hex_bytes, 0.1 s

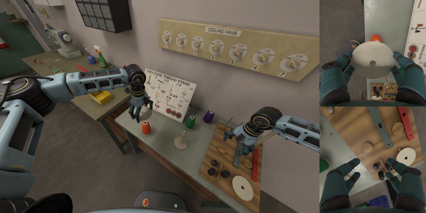R 376 528 224, -1 100 -2, 40 -1 -92, 58, tips 19 -35 131, 19 38 131, -19 38 131, -19 -39 131. L -93 439 363, 0 100 0, 57 0 82, 85, tips 19 51 131, 19 -51 132, -19 -52 132, -19 51 132. Base. Camera 675, 0 73 68, 100 0 0

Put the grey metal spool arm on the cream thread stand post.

8EA8588957FC8036EF9928008008008008008008008008008008008008008008008008008005E1800800800800800800800800800800800800800800800
